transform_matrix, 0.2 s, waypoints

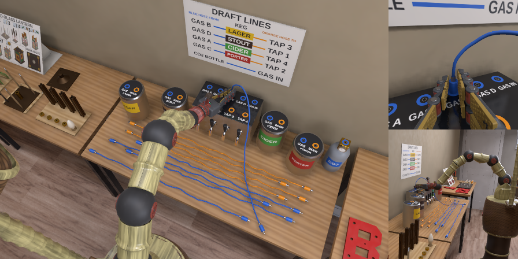R 924 3 1010, 91 -37 -19, -38 -93 1, 16. Base. Camera -8 -294 2242, 46 26 -85, 41 -91 -6
matrix: 0.179 -0.378 0.908 0.924 -0.058 -0.926 -0.374 0.003 0.982 0.014 -0.188 1.010; gripper: 0.016
base: 0.000 0.000 0.000

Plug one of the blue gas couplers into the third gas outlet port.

matrix: 0.176 -0.379 0.909 0.924 -0.058 -0.925 -0.374 0.003 0.983 0.014 -0.185 1.010; gripper: 0.029
